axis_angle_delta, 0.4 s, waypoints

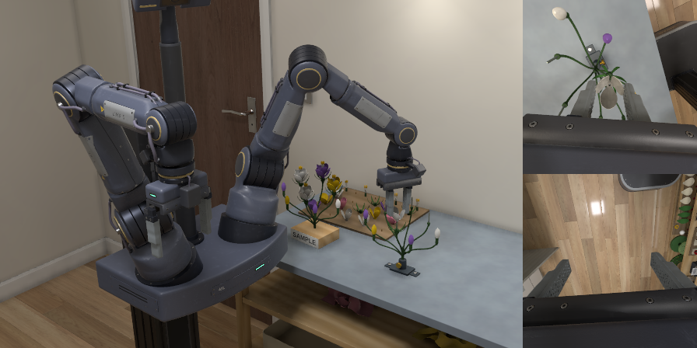R 359 -338 415, 0 0 -100, 0 100 0, 110. L 372 411 206, 0 0 -100, -49 -87 0, 37. Base. Camera 1239 -1062 973, -63 68 -36, 74 67 -4

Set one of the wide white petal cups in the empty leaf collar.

right position: 0.0 0.0 0.0; rotation: -0.16 -0.99 -0.01 0.1
left position: 0.0 0.0 -1.0; gripper: 3.6
base: 0.0 0.0 0.0
